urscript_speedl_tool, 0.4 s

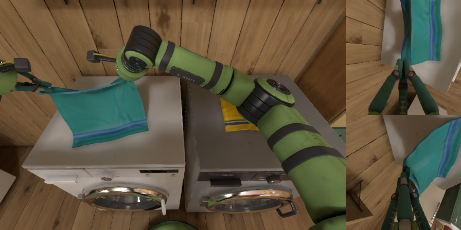R -161 311 447, -44 68 58, 43 73 -54, 5. L -388 311 380, 30 76 57, 60 32 -73, 6. Camera 556, 0 76 65, 100 0 0

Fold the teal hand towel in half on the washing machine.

speedl(in_tool([0.049, -0.031, 0.161, -0.03, -0.01, 0.01]), a=5) # right
rq_move(255) # right
speedl(in_tool([-0.030, -0.103, 0.134, -0.09, -0.16, 0.00]), a=5) # left
rq_move(244) # left
